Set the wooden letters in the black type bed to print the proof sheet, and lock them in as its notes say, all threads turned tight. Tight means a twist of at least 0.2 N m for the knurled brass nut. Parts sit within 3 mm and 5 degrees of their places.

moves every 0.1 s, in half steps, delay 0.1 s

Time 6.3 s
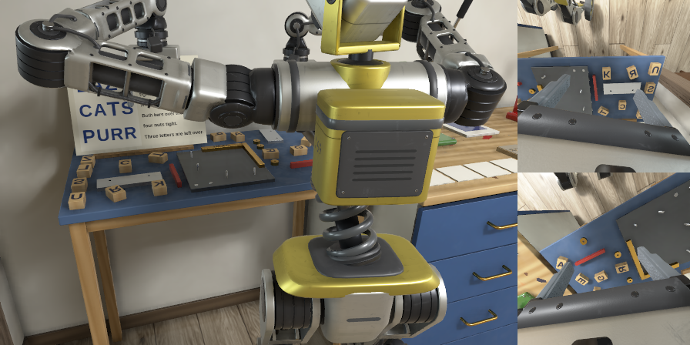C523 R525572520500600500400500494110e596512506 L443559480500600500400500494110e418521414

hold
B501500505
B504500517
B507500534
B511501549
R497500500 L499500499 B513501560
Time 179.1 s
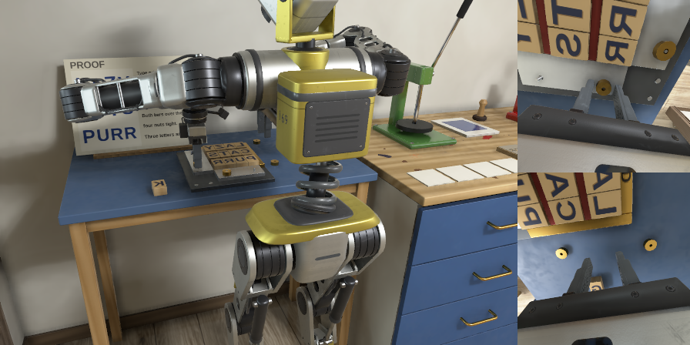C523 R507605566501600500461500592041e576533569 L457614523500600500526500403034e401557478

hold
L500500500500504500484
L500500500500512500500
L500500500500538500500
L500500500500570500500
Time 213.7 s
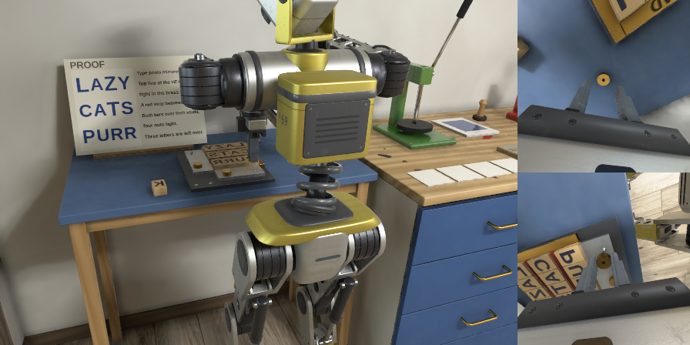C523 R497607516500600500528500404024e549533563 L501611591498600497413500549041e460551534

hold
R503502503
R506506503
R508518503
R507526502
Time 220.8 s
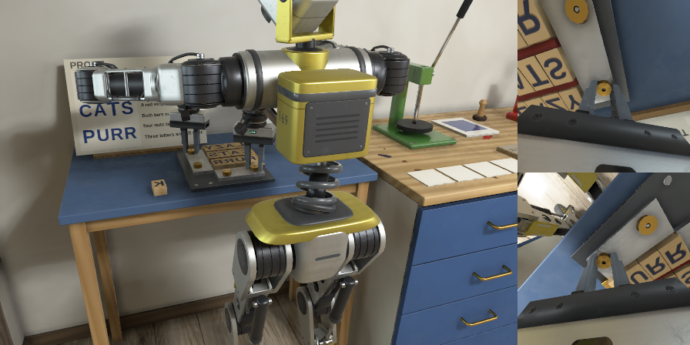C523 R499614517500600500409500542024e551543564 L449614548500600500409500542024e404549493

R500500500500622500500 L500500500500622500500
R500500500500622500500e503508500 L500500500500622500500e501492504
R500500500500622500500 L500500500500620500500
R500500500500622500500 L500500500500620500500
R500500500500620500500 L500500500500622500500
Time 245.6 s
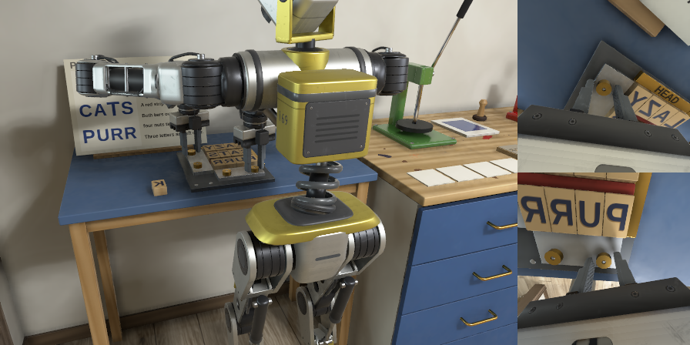C523 R499614517500600500567500574034e552550564 L449614548500600500565500576034e405547493

R500500500500382500500 L500500500500382500500e500500500
R500500500500384500500 L500502500500382500500
R500500500500384500500 L500500500500384500500
R500500500500382500500 L500500500500384500500
R500500500500382500500 L500500500500382500500e500502500
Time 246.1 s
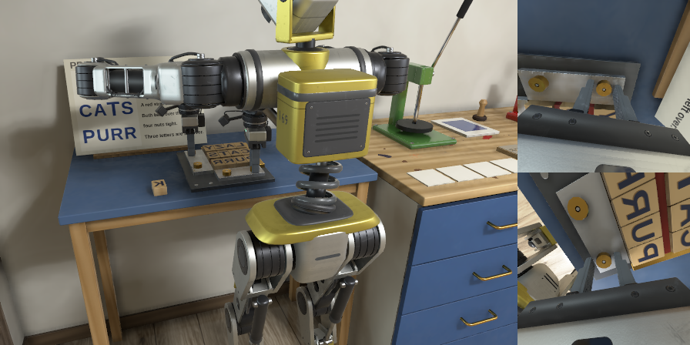C523 R499614517500600500466500594034e551546564 L449614548500600500464500593034e405548493

R500500500500382500500 L500502500500382500500
R500500500500384500500 L500500500500382500500
R500500500500384500500 L500500500500382500500
R500500500500382500500 L500500500500384500500e500500500
R500500500499382499500 L500500500500384500500
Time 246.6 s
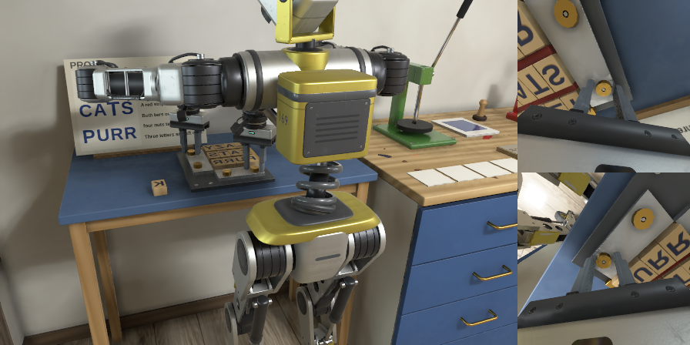C523 R499614517500600500401500514034e550542564 L449615548500600500401500511034e405549493

R500500500499382499500 L500500500500382500500
R500500500500382500500 L500500500500382500500
R500500500500384500500 L500500500500382500500
R500500500500384500500 L500500500500382500500e500500500
R500500500500390500500 L500500500500390500500
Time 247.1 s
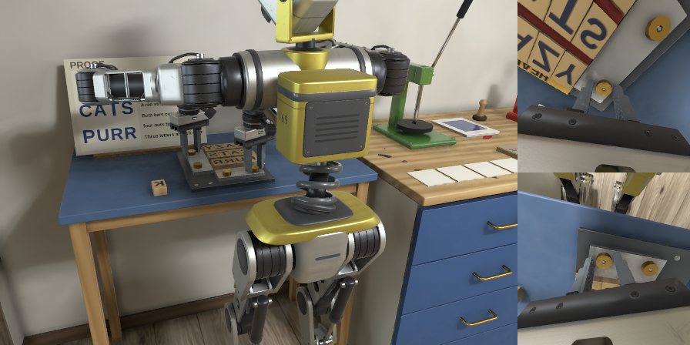C523 R499614517500600500442500419034e549539564 L449615548500600500444500417034e405551492

R500500500500430500500 L500500500500432500500
R500500500500474500500 L500500500500474500500
L500500500
hold
hold
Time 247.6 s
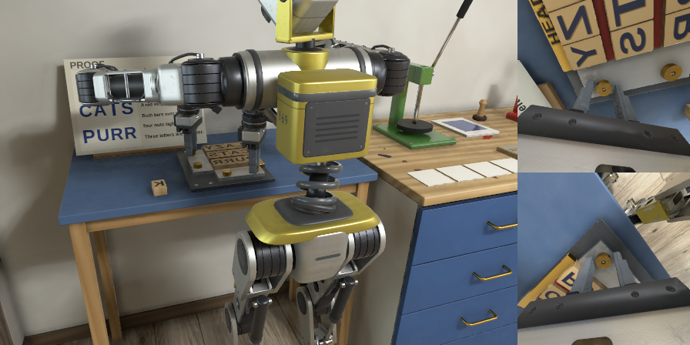C523 R499614517500600500480500402034e549539564 L449615548500600500483500402034e405551492

hold
R500502500 L500502500
hold
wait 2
R500500500500504500484 L500500500500504500484
R501500501500512500500 L500500500500512500500
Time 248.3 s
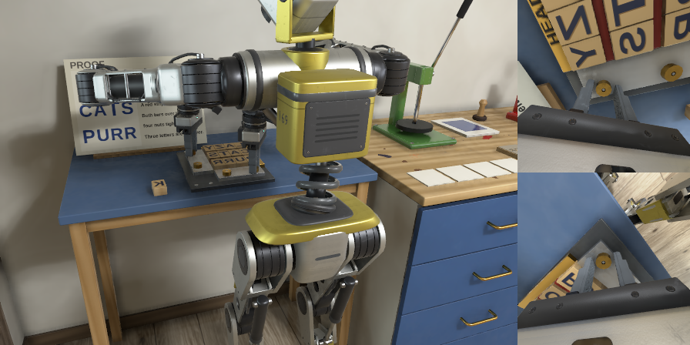C523 R499615517500600500479500402026e549539564 L449615548500600500481500402032e405551492

R501500501500538500500e499496499 L500500500500538500500
R500500500500570500500 L500500500500570500500
R500500500500596500500 L500500500500598500500
R500500500500612500500 L500500500500614500500
R500500500500620500490 L500500500500620500490e500488503
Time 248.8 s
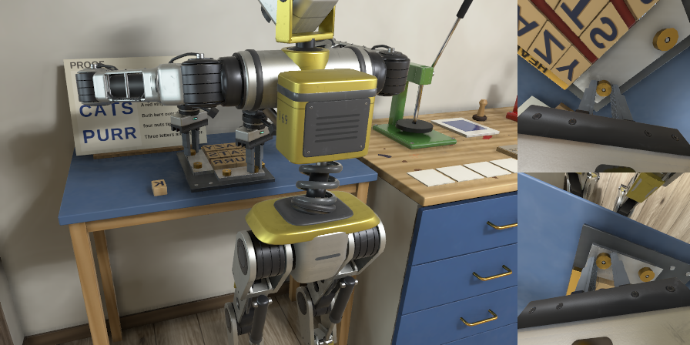C523 R499615517500600500422500437024e549540564 L449615548500600500423500436024e405551492

R500500500500622500500 L500500500500620500500
R500500500500622500500 L500500500500620500500
R500500500500622500500 L500500500500622500500
R500500500500622500500 L500500500500622500500
R500500500500622500500 L500500500500622500500e500488503
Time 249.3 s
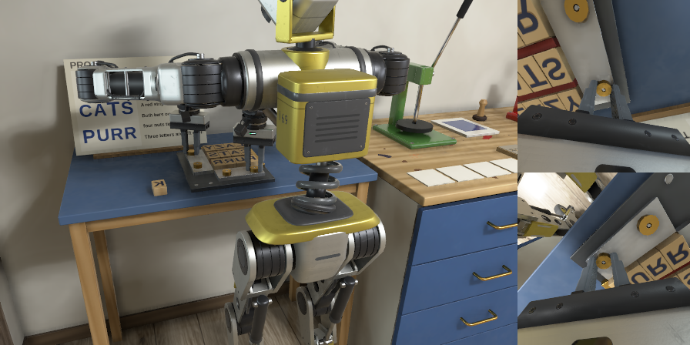C523 R499615517500600500410500543024e550544564 L449615548500600500409500541024e405550493

R500500500500622500500e504510502 L500500500500622500500
R500500500500622500500 L500500500500622500500
R500500500500620500500 L500500500500622500500
R500500500500620500500 L500500500500622500500
R500500500500622500500 L500500500500620500500
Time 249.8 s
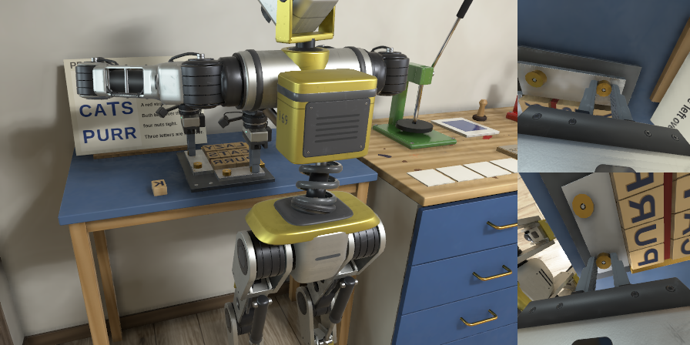C523 R499615517500600500499500600024e552548564 L450615548500600500498500600024e405548493

R500500500500622500500 L500500500500620500500
R500500500500622500500 L500500500500622500500e501488504
R500498500500618500500e501512499 L500498500500620500500
R500498500500604500500 L500498500500604500500
R500498500500590500500 L500498500500590500500
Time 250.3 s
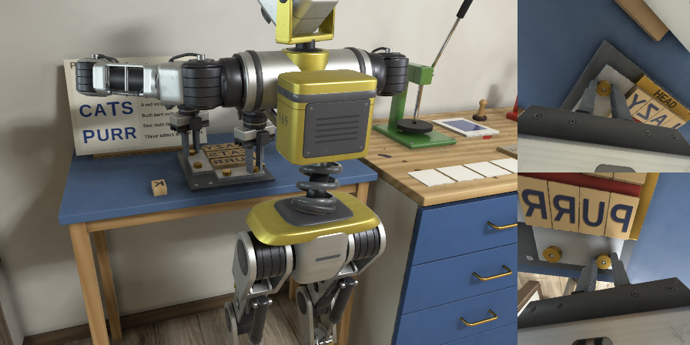C523 R499615517500600500587500549024e553552564 L449615548500600500586500551024e405546493

R500498500500584500500 L500498500500584500500
R500500500500582500500 L500500500500582500500
R500500500500576500500 L500500500500578500500
R500500500500566500500 L500500500500568500500
R500500500500542500500 L500500500500542500500
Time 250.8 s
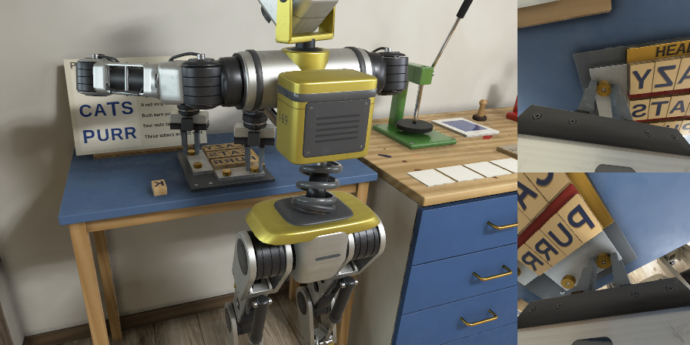C523 R499615517500600500598500481025e553556564 L449615548500600500599500483025e405546493

hold
hold
L500500500500502500500
R500500500500500500517 L500500500500502500517
hold
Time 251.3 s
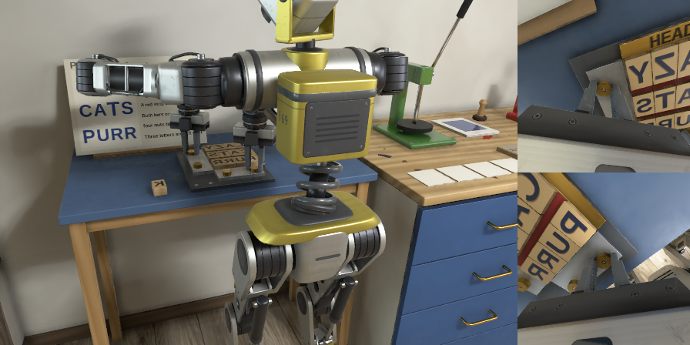C523 R499615517500600500597500475041e553556564 L449615548500600500597500476026e405546494

hold
hold
R500498500 L500498500
R500488500 L500488500
R501474501 L499474499
R510452505 L487450495500496500500
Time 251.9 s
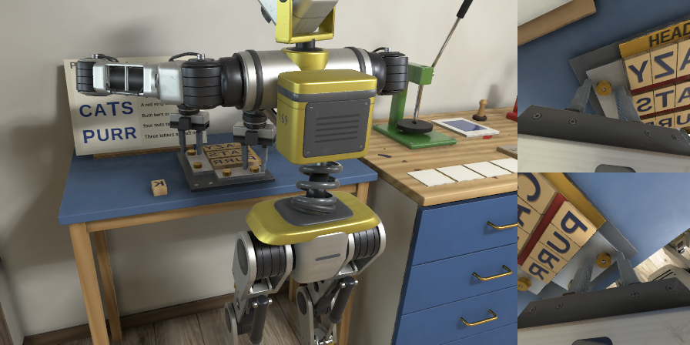C523 R499613517500600500597500475041e553555564 L449613548500600500597500476041e404545493

R521432514 L471432489500488500500
R538430527 L441430480500478500500
R556442541 L414442471500472500500e476474430
R570464550 L400464467500468500500
R578484553 L402484467500468500500
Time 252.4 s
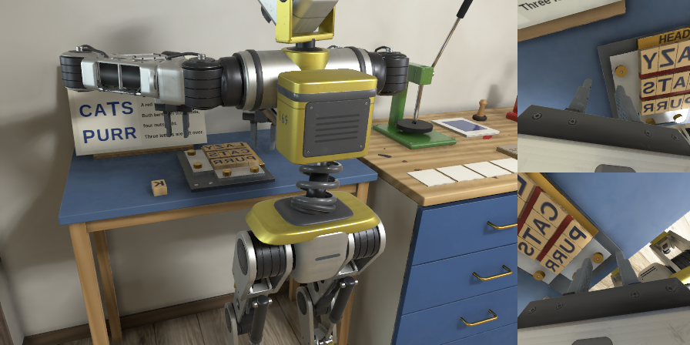C523 R509597524499600500597501475041e569546569 L435597543500600501600500493041e399539478

R575496553 L426496475499476501500
R567500547 L453500484499484501500
R549502533 L479500492
R530500521 L493500498
R515500511
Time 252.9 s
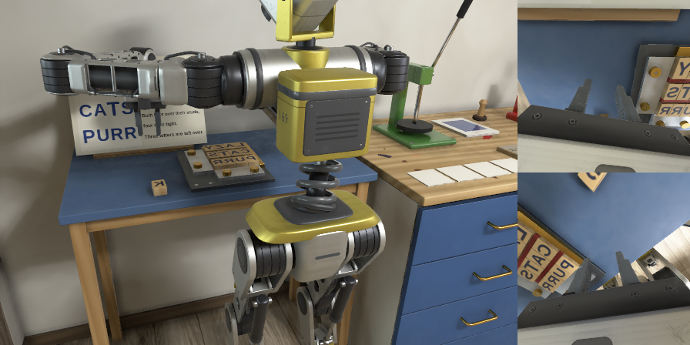C523 R525596535499600500597501475041e591546568 L421596538500600500600500509041e398539470

hold
R500500500
L500500500500498500500
hold
L500500500500500500500
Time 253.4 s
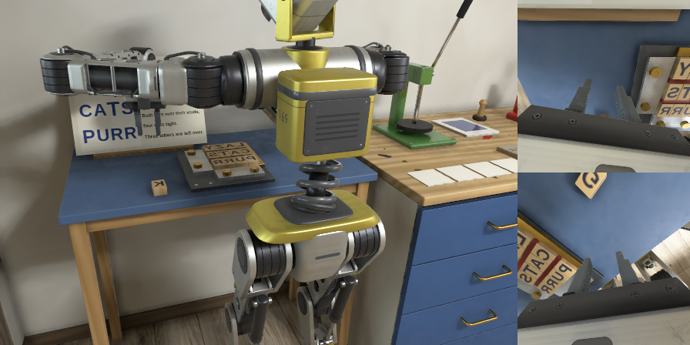C523 R527596536500600500597500475041e591546568 L421596538500600500600500510041e398539470

hold
hold
hold
hold
hold
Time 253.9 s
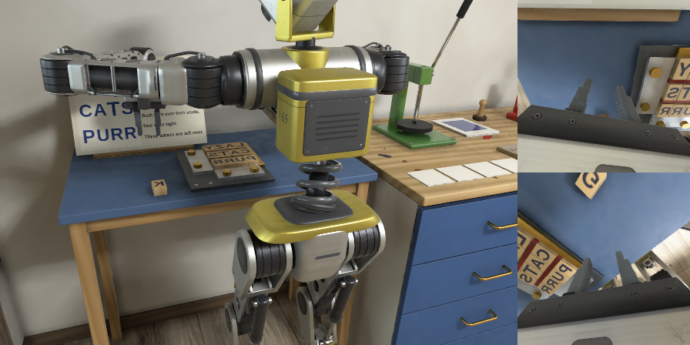C523 R527596536500600500597500475041e591546568 L421596538500600500600500509041e398539470

hold
hold
hold
hold
hold
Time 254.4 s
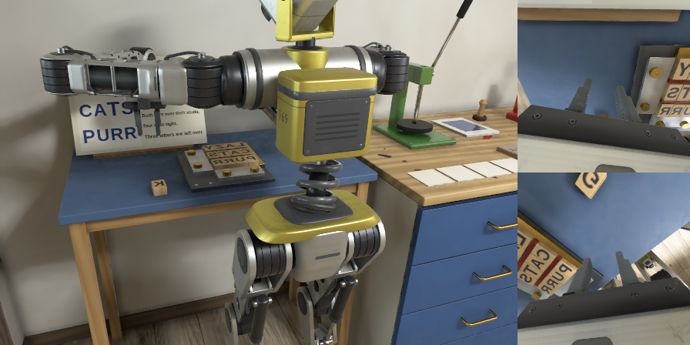C523 R527596536500600500597500475041e591546568 L421596538500600500600500509041e398539470

done
